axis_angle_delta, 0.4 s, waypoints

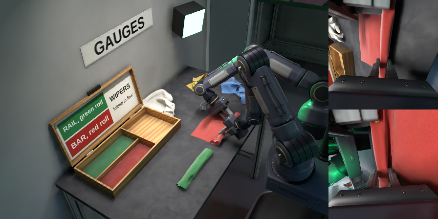R 426 -90 29, -79 0 -61, 61 0 -79, 28. L 412 34 30, 62 1 -79, -79 0 -62, 18. Base. Camera -31 1070 1068, 48 -63 -62, -82 -56 -7

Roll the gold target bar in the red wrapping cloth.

right position: -0.1 0.0 0.0; rotation: -0.19 -0.71 0.68 0.1; gripper: 4.3
left position: 0.0 0.0 0.0; rotation: -0.69 0.12 0.71 0.2; gripper: 0.8
base: 0.0 0.0 0.0
